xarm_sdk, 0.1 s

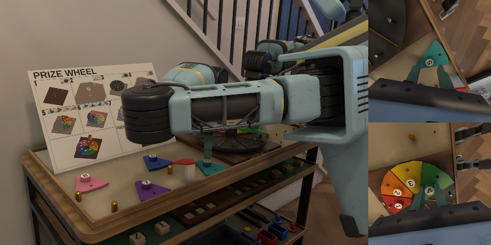R 385 33 93, 0 0 -100, -100 0 0, 24. L 355 263 62, 0 0 -100, -71 71 0, 40. Base. Camera -234 851 408, 73 -61 -30, -64 -77 2
right.set_servo_cartesian([385.1, 32.7, 92.7, 180.0, 0.2, -90.2])
right.set_gripper_position(187)
left.set_servo_cartesian([354.5, 263.4, 62.4, 180.0, 0.0, -134.9])
left.set_gripper_position(310)
base.move(0.0, 0.0, 0.0)

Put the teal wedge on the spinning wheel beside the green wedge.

right.set_servo_cartesian([385.2, 32.8, 84.7, 179.7, -0.5, -90.2])
right.set_gripper_position(102)
left.set_servo_cartesian([355.4, 263.8, 53.4, 180.0, 0.0, -134.8])
base.move(-0.1, -0.1, 0.0)
